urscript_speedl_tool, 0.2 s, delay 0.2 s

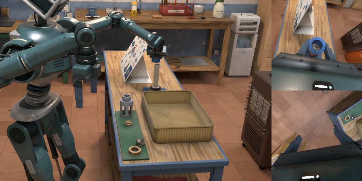R -142 481 1002, 0 100 0, 27 0 96, 110. L 148 640 1920, 5 63 78, 100 1 -6, 48. Base. Camera 899, 2 41 91, 100 -4 0

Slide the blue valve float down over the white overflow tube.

speedl(in_tool([0.000, 0.000, 0.000, 0.00, 0.00, 0.00]), a=5) # right
rq_move(0) # right
speedl(in_tool([0.002, -0.002, 0.007, 0.00, 0.00, 0.00]), a=5) # left
rq_move(161) # left
set_base([0.000, 0.000, 0.00])
